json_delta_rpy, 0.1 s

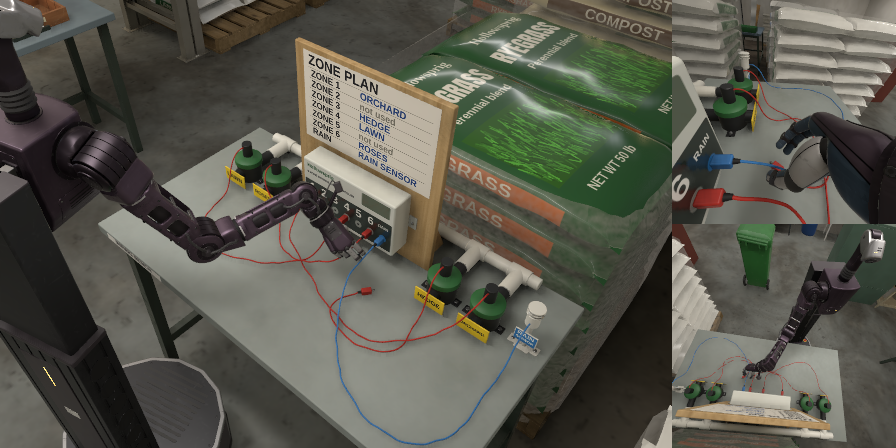R 412 -552 138, 45 -29 -85, -63 -78 -6, 28, tips 12 19 105, 20 60 105, 5 60 105, -8 34 54, -18 33 50. Base. Camera -534 -976 1232, 64 33 -70, 45 -89 0

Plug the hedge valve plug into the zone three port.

{"arm": {"position": {"x": -7.6, "y": -2.0, "z": -6.3}, "rotation": {"roll": 0.1, "pitch": -0.1, "yaw": -3.3}}}
